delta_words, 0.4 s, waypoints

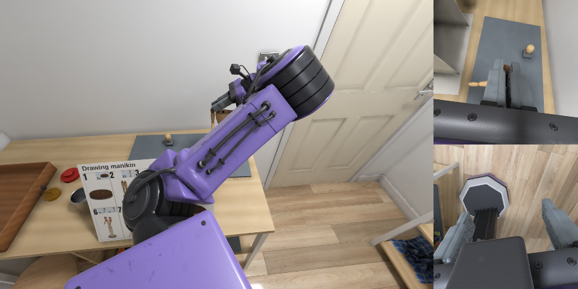R 481 351 -165, 0 100 0, 47 0 -88, 94. L -3 391 564, -82 58 -2, -3 0 100, 9. Base. Head 62 47. Camera 722, 0 73 69, 100 0 0

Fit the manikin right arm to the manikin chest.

R right 0 L down 8 close 9 B500500500
